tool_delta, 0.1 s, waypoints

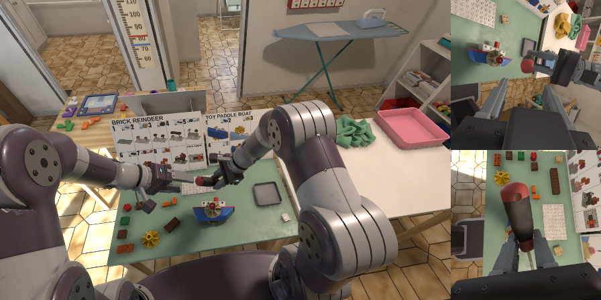R -33 655 396, -53 85 0, -26 -16 95, 28. L -132 563 335, 66 70 29, 70 -70 9, 60. Base. Camera 901, 0 77 64, 100 0 0

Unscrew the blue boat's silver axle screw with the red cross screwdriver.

R535481494501511499472 L500500500501500500500 B501500500
